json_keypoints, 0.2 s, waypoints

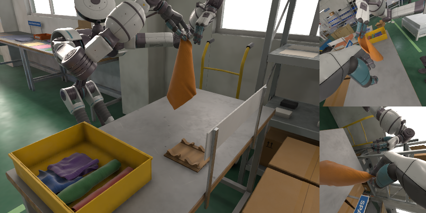R 774 62 1292, 66 6 -75, -9 100 0, 0, tips 21 49 153, 32 61 155, 6 60 153. L 713 303 1243, -14 -4 -99, -26 96 0, 32, tips 21 -32 153, 30 -84 154, 6 -85 154. Base. Camera 1429 -954 1465, -57 71 -42, 78 63 1
{"right": {"points": [694.2, 54.6, 1381.4, 774.5, 51.9, 1291.8, 772.6, 71.8, 1291.7], "thumb": [20.6, 48.9, 153.2], "index": [31.9, 61.2, 154.6], "middle": [5.9, 60.0, 153.3]}, "left": {"points": [729.2, 307.4, 1361.7, 705.8, 327.7, 1242.8, 719.5, 277.4, 1243.0], "thumb": [21.5, -31.8, 152.9], "index": [29.6, -84.1, 154.4], "middle": [5.9, -84.5, 154.3]}, "base": [0.0, 0.0, 0.000]}

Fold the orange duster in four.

{"right": {"points": [694.4, 54.8, 1381.6, 774.7, 51.8, 1291.8, 772.8, 71.7, 1291.7], "thumb": [24.6, 76.8, 140.9], "index": [28.8, 42.3, 145.3], "middle": [6.8, 53.1, 148.9]}, "left": {"points": [729.0, 307.3, 1361.8, 705.6, 327.7, 1243.0, 719.4, 277.3, 1243.1], "thumb": [21.3, -31.0, 153.4], "index": [29.6, -83.9, 154.4], "middle": [5.9, -84.3, 154.2]}, "base": [-0.1, 0.0, 0.000]}
